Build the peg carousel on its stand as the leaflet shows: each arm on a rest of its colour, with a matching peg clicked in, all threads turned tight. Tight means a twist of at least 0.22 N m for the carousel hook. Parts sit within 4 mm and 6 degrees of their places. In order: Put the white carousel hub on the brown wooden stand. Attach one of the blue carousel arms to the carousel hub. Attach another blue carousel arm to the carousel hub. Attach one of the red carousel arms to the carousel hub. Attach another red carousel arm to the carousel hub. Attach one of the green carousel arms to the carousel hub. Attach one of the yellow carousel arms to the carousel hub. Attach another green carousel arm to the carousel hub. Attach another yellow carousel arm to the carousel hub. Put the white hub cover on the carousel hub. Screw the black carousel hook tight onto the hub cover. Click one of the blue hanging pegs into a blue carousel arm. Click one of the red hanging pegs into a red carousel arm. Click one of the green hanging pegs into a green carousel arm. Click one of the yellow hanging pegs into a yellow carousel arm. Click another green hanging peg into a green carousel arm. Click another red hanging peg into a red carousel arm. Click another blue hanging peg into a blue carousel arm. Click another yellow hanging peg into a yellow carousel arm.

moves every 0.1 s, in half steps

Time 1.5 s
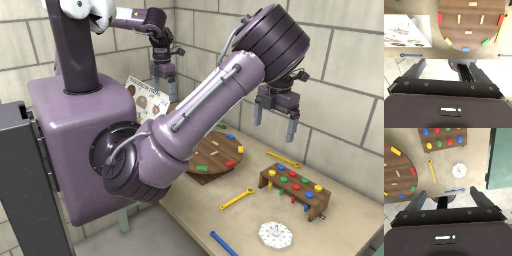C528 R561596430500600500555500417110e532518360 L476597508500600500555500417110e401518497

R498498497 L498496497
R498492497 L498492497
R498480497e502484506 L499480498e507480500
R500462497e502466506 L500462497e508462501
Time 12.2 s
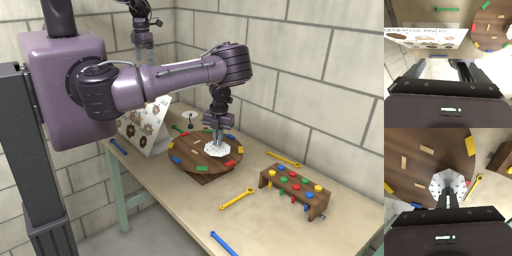C528 R525640489500600499590500457006e525543420 L452577551500600500555500417110e377499541

R445510589503490500500
R461514564500492500500
R475518537500496500500
R489516515502498499500
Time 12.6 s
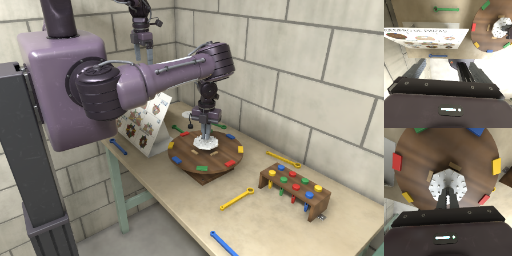C528 R516644505499600499593500462006e517546436 L451577552500600500555500417110e377499540

R497512500
R499508496
R500504497
R499500498
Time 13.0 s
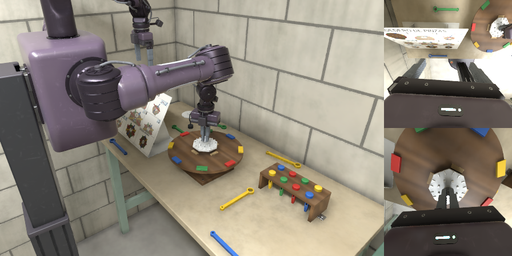C528 R516647505500600500593500462006e517548437 L452577551500600500555500417110e377499540

hold
hold
hold
hold
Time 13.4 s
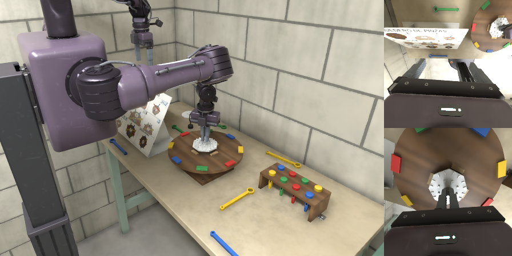C528 R516647505500600500593500462006e517548437 L452577551500600500555500417110e377499540

hold
hold
R500498493
hold
hold
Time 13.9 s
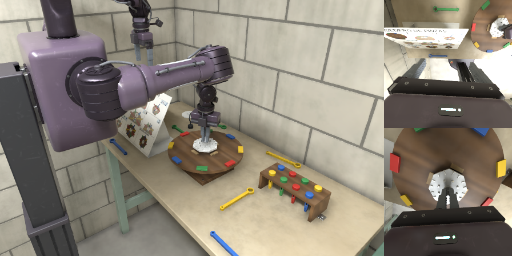C528 R516647505500600500593500462006e517548436 L452577551500600500555500417110e377499540

hold
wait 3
R500500497
R502504499
R499504498
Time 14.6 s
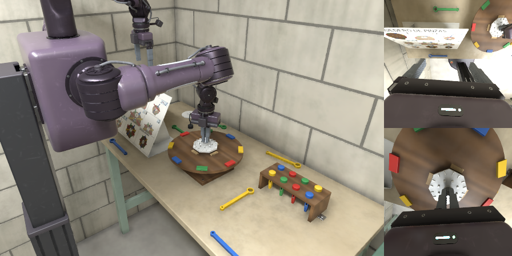C528 R516648505500600500593500462006e517548437 L452577551500600500555500417110e377499540

R499504498
R500504497
R499504496
R499504496
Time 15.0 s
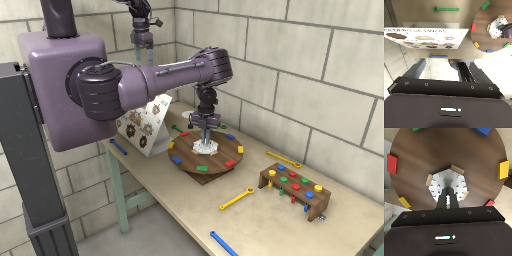C528 R516649505500600500593500462006e517549437 L452577551500600500555500417110e377499540

R499506496
hold
hold
hold
L499498498
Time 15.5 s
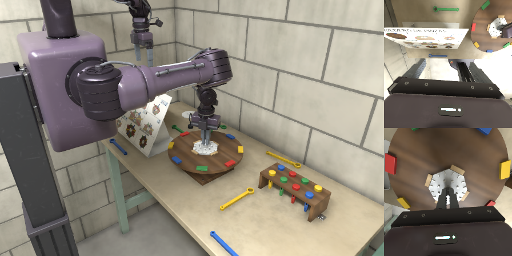C528 R516650505500600500593500462006e517550437 L452577551500600500555500417110e377499540

L496498501500502500500
L492500503502506499500
L490502507502510499500
L488502511502512499500
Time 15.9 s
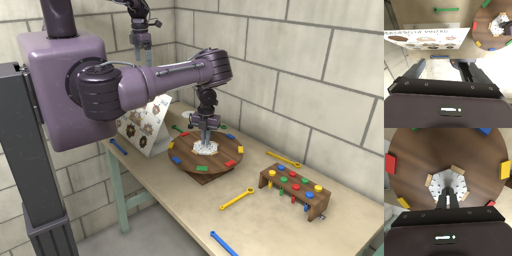C528 R516650505500600500593500462006e517550437 L450578553500600500551500414110e375500541

L485504513502514499500
L481508515503518500500
L478510518503522500500
L475512520504526499500
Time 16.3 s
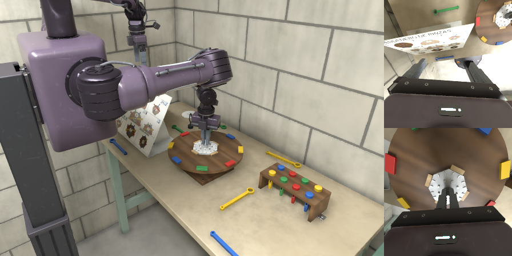C528 R516650505500600500593500462006e517550437 L446581558501600502537501407110e372501541

L472514519504528499500
L470518521503530500500
L468520520503534500500
L465522520503538500500
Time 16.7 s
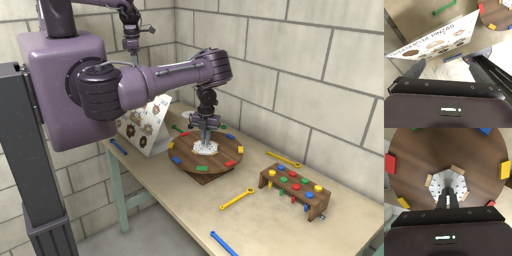C528 R516650505500600500593500462006e517550437 L439586563502600504513503401110e366505542

L464528518503540500500
L465532517502542503500
L465534512502546503500e481524511
L465536510501550502500e478532513
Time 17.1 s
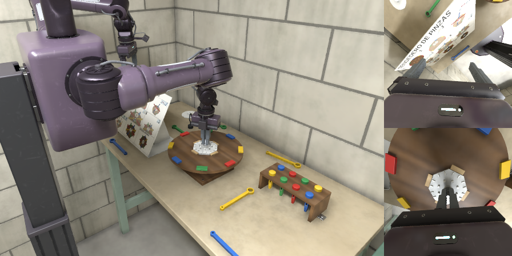C528 R516650505500600500593500462006e517550437 L432594567502600504479504402110e360510543

L465540505501554502500e478534510
L467544501502556503500e482534510
L471546496501558504500e482534510
L473548492500562503500e485536510
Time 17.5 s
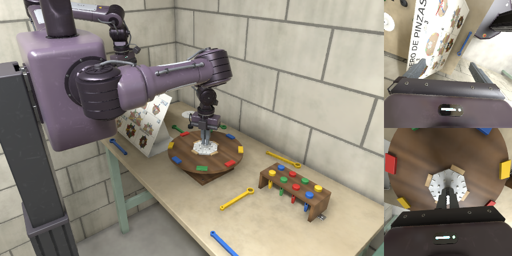C528 R516650505500600500593500462006e517550437 L425604568501600503440503420110e355518545

L475550486500566503500e485540510
L477550482500568503500e486542512
L482552478497568502500e490544514
L486552473497572502500e493548515
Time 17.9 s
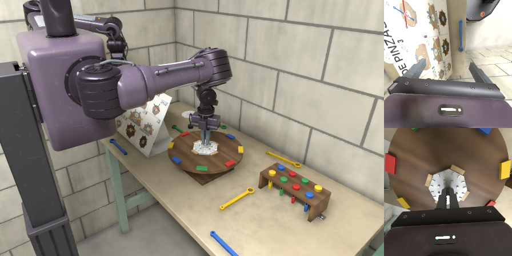C528 R516650505500600500593500462006e517550437 L421616564501600500408501461110e351527547

L488552469498574501500e496548512
L493550466498576501500e498550514
L498548462497576500500e500552514
L501544460497578500500e505550514
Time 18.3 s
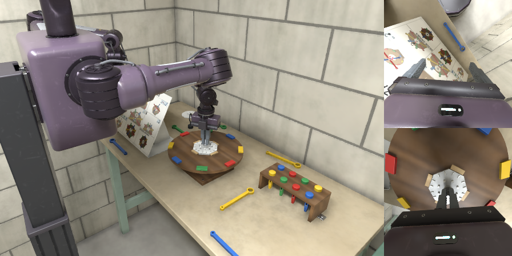C528 R516650505500600500593500462006e517550437 L420628557500600498402500518110e350536549

L505542458497578500500e510548515
L505540455497578500500e510550515
L508538455499578498500e512546514
L511534456499578496500e515540514
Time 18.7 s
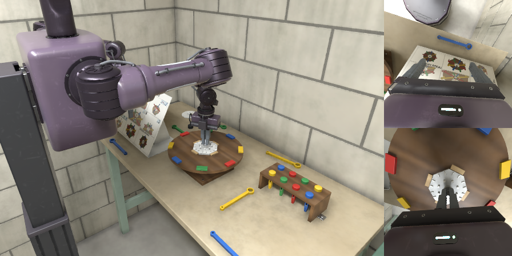C528 R516650505500600500593500462006e517550437 L422638548499600497429502571110e352546552

L508532455498576497500
L510526459499576498500
L509524457499574498500
L512522458500570497500
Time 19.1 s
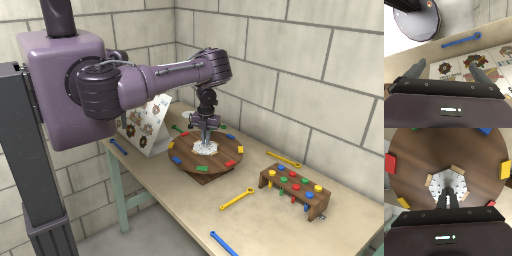C528 R516650505500600500593500462006e517550437 L424644539499600496479504598110e355553554

L510518462500568497500e520528511
L509516464500566497500e520518511
L510512466502562496500e523518508
L508512465500558497500e522522507
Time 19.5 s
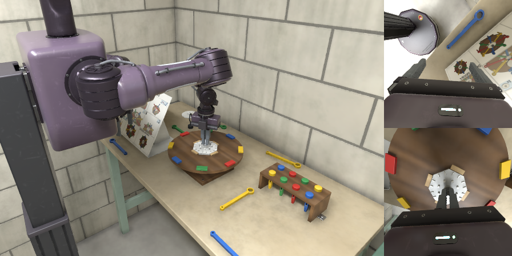C528 R516650505500600500593500462006e517550437 L426648531499600497528503596110e360558556

L507510471502554499500e523518508
L506508474502548499500
L506504477502544499500
L504504478502540499500
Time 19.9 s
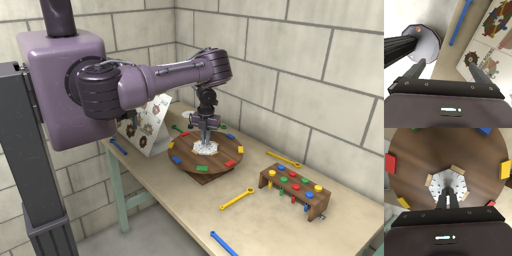C528 R516650505500600500593500462006e517550437 L428650526499600499561501580110e364562557

L503504481502534499500e515506507
L503502483502530499500
L504500488502524499500
L500500490500518500500
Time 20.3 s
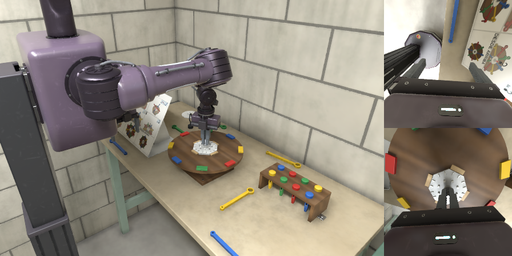C528 R516650505500600500593500462006e517550437 L428651524500600500576500565110e367564558

L500498493500512500500
L501498494500508500500
hold
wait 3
L499496496
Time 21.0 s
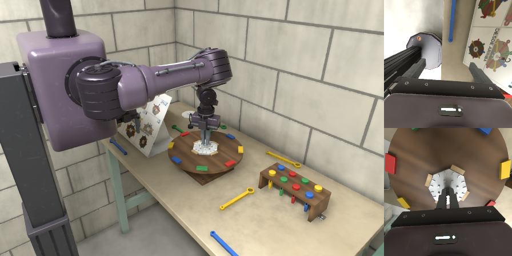C528 R516650505500600500593500462006e517550437 L428652523500600499579500561110e367564558

L498494494
hold
hold
hold
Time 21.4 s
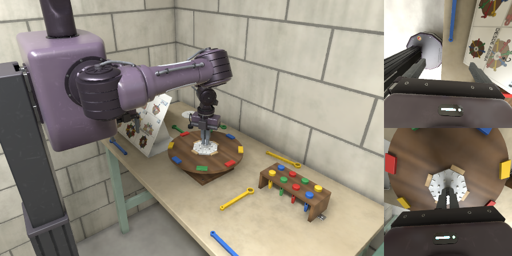C528 R516650505500600500593500462006e517550437 L428651523500600499579500561110e367564558

R500500497500500500524 L489508512502500499460
L479520529502500499460
L466534546500500500460
L460542557
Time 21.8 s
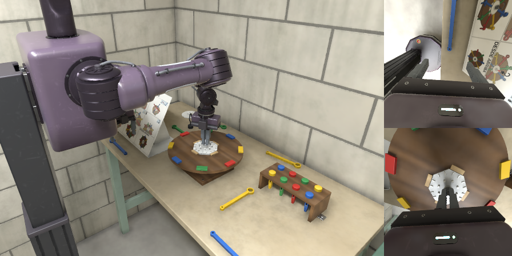C528 R516650505500600500593500462012e517550437 L423657531500600500579500561089e361560556

L459548560502498499460
L463548555502498499460
L474542536502500499461
R499492496 L484532516
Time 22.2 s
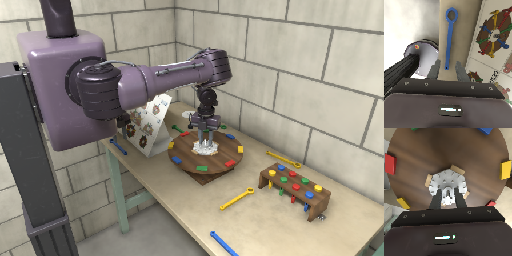C528 R516651505500600500593500462030e517550437 L416668541500600501579500561031e356556554

R499472496 L495516506
R500452493500496500500 L497506500
R500446478500478500500
R501454460500456500500
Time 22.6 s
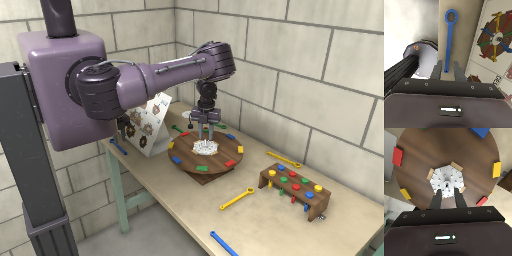C528 R517642502500600500596500474030e518545434 L416670542500600501579499561028e356556554

R506474435500428500500e521458453
R509496415500404500497e523460442
R510512405501392502500e523466435 L500496497
R509518401501388502500e519472436
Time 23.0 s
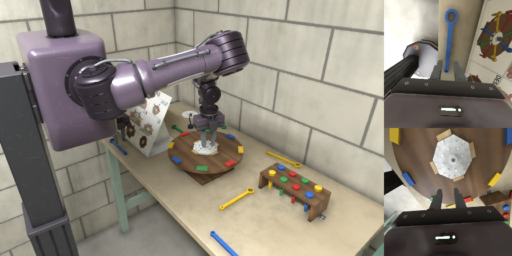C528 R519642484500600500589500545027e524536421 L416670542500600501579499561028e356556554

R507522402500386500500e514474439
R507526402500386500500e508476445
R507528402500386500500e505476448
R509526401500386500500
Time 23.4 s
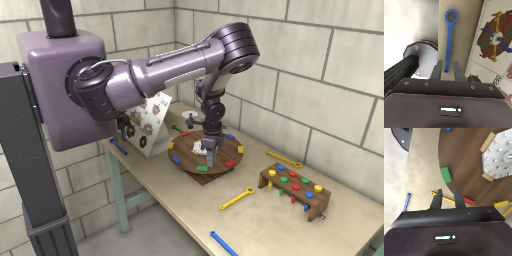C528 R520648463500600500523500597027e526530408 L416670542500600501579499561028e356556554

R509526401500386500500
R510528403500386500500
R510528405502390499500e504508436
R507524409502394499500e507532412
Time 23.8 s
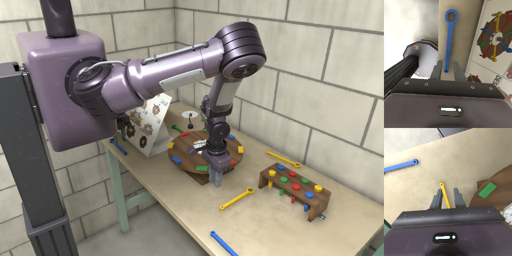C528 R522655442500600500443500582027e526528394 L416670542500600501579499561028e356556554

R507524412500396500500e504546404
R507526412500398500500e495546406
R508526414500402500500e486544407
R506524418500404500500e479542410
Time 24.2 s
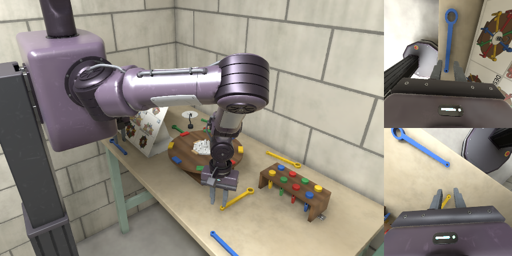C528 R524661424499600500402499521027e525538372 L416670541500600501579499561028e356556554

R507524419499404498500e471542413
R507528419499404498500e467538421
R505530421500408500500e465532432
R504530439500426500500e472530449
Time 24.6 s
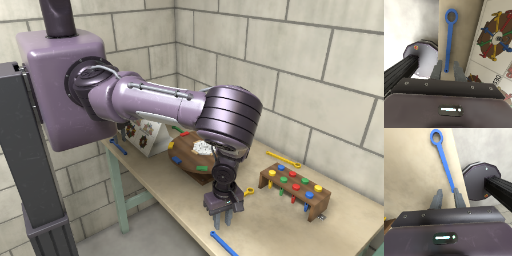C528 R526668407500600500411500454027e518546354 L416670541500600501579499561028e356556554

R503526459500450500500e480528468
R502514479500474500500
hold
hold
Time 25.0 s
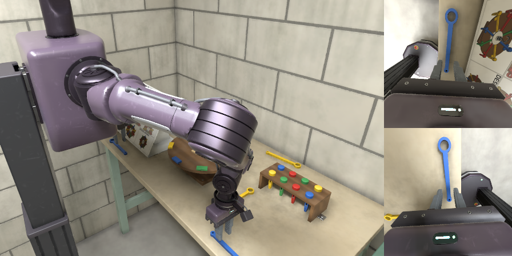C528 R526671403499600500420500439027e515550350 L416670541500600501579499561028e356556554

hold
hold
hold
R497498500
R497498502
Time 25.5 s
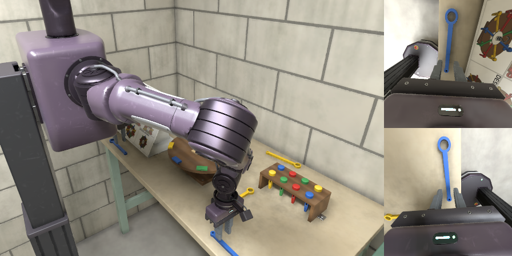C528 R526671403500600500420500440027e515550350 L416670541500600501579499561028e356556554

hold
hold
hold
L499514498
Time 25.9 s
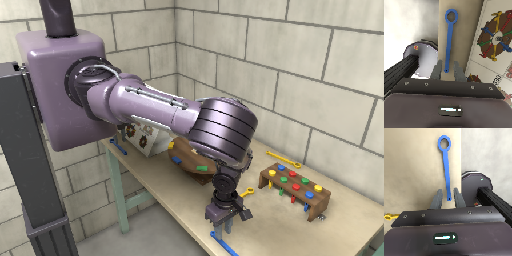C528 R526671404500600500420500440027e515550350 L416670542500600501579499561028e356556554

L499530498
L499538498498500501500
L497536500
L497526500
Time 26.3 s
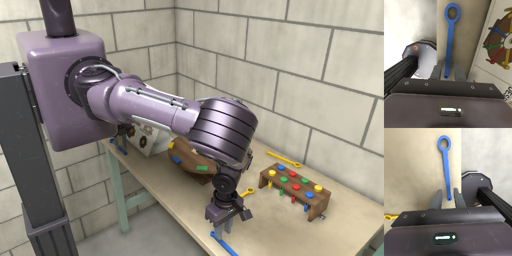C528 R526671404499600500420500440027e515550350 L416679542500600500579500562028e359561555

L496516498
L498506497
L499500498
hold
L500498500500500500472
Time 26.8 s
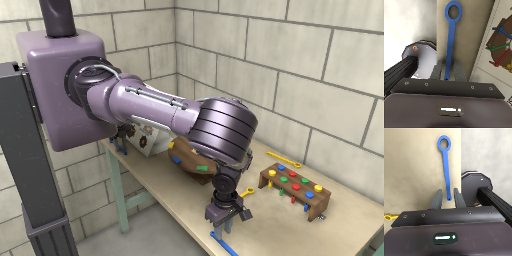C528 R526671404500600500420500440027e515550350 L416680541500600500579500562028e359562555

hold
hold
hold
hold
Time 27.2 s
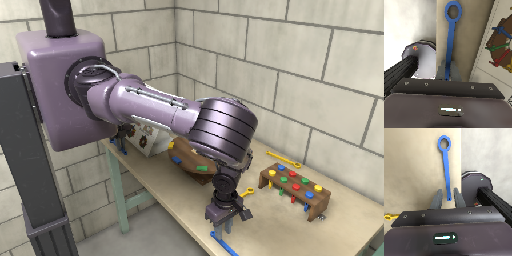C528 R526671404500600500420500440027e515550350 L416680541500600500579500562011e359562555

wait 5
L497498500
hold
L497498500
hold
hold
L499474498
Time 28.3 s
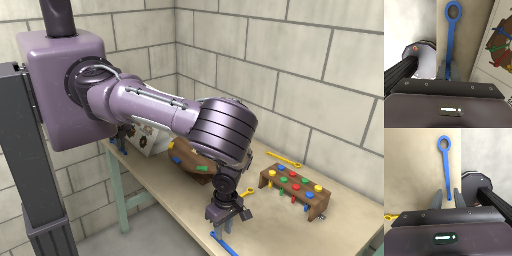C528 R526671404500600500420500440027e515550350 L415680541499600500579501562011e359562555

L503448498500498500500
L519424489500490500500
L536410478500480500500
L558414464500468500500
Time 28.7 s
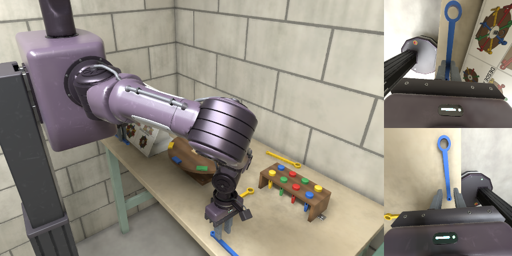C528 R526671404500600500420500440027e515550350 L421663538500600500572500570011e357558555

L580428454500458500500
L595446448500452500500e597556527
L602462443501448502500e625552529
L605472441501446502500e644532524
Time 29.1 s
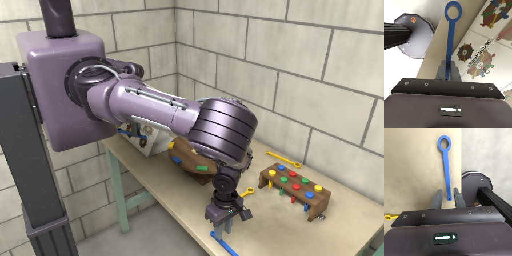C528 R526671404499600500420500440027e515550350 L442653527500600500542500591011e376567560

L606478438500444500500e651504514
L604480439500444500500e649482503
L604482439500444500500e647466490
L604482439500444500500e644452475
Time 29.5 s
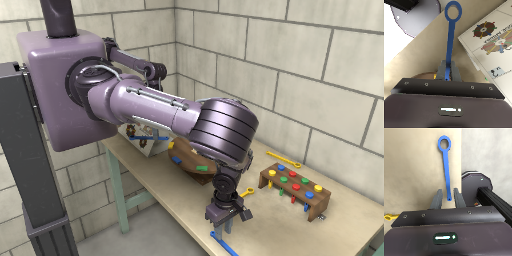C528 R526671404499600500420500440027e515550350 L466649514499600500500500600011e409565560

L604482442500444500500e635440462
L604482442499444498500e626440446
L602484443500444497500e615442437
L596488445500448497500e594464432
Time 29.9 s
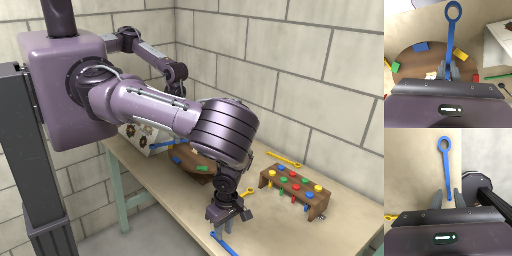C528 R526671404499600500420500440027e515550350 L489647501500600501459499591011e436552549

R497496500 L585492450499454498500e579482435
Re503502505 L562500464499464498500e557496448
L540510477499478498500
L516512491500490500500
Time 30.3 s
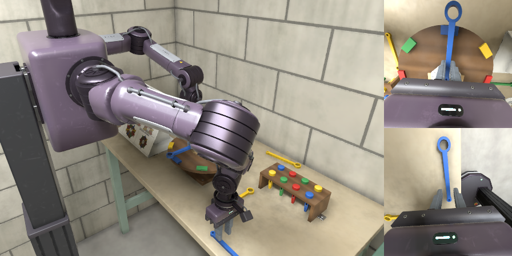C528 R526671403499600500420500440027e515550350 L502648494500600500440500580011e449550538

L502508499
L496508501
L496506501
hold
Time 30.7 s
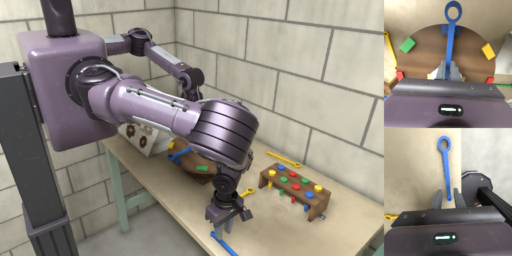C528 R526671404499600500420500440027e515550350 L502650494499600500439500579011e450552537

hold
hold
hold
hold
L497496502
hold
hold
L496498501
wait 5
L497500500
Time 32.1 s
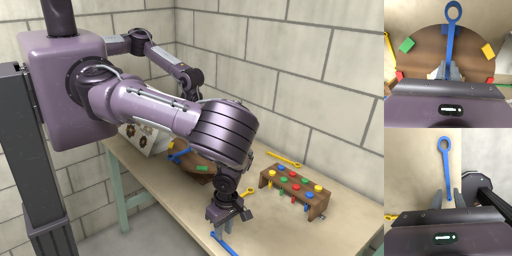C528 R526671403499600500420500440027e515550350 L502650494500600500439500579011e450552537

L496504498499500498500
L496506498
L496506501
L497510502
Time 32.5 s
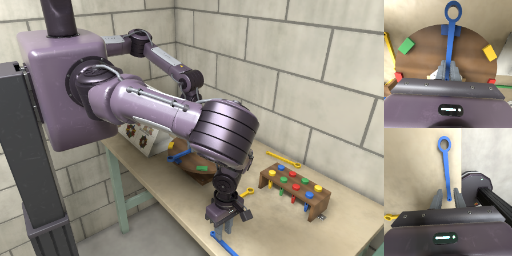C528 R526671403499600500420500440027e515550350 L502652494500600500439500579011e449553537

L498512501
L497506500
hold
hold
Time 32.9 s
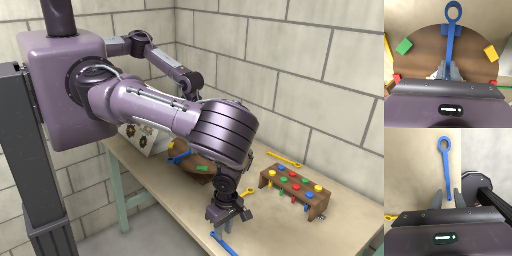C528 R526671403499600500420500440027e515550350 L502653494500600500439500579011e450554537

R497512500 L496502501502500499517
R497526500e509516513
R497532500e509522513
R497532500e508522511
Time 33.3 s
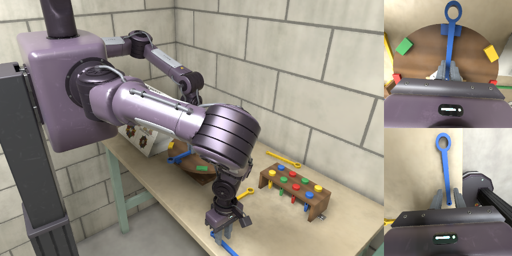C528 R526677403499600500420500440027e516553351 L502653494500600500439500579012e450554537

R497524500500500497500e503522508
R497514500
hold
R497498500
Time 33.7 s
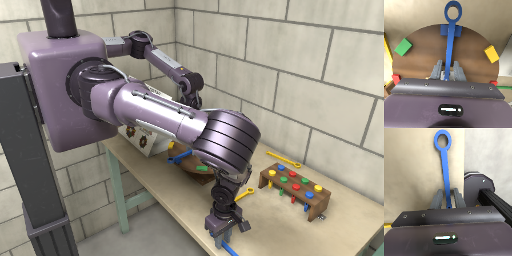C528 R526680403500600500420500440027e516556352 L502654494500600500439500579028e450554537

hold
R497498500500500500473
hold
Re500508503
L497496500
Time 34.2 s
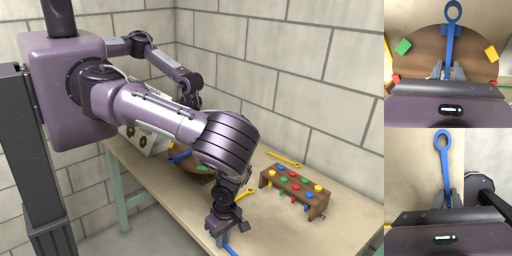C528 R526681403500600500420500440012e516556352 L502654494500600500439500579028e450554537

hold
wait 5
R497496502
hold
hold
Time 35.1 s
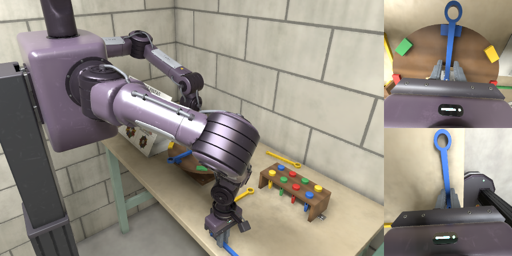C528 R526680403500600500420500440011e516556352 L502654494500600500439500579028e450554537

hold
R501478509500512500500 L496480501
R506458523500528500500e496504498 L491462501
R513446547500556500500e508502511 L472452502e487464516
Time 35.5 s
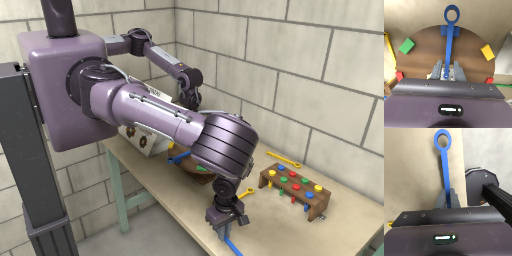C528 R527675407500600500412500453011e515556351 L501649494501600501439500579028e449552538

R518442568500582500500 L449450504500502500500e477452523
R527438584500598500500 L425446508498504501500e462452534
R529440590498606501500 L411444509498504501500e450444540
R529442590498610501500 L403444507500504500500e446442535
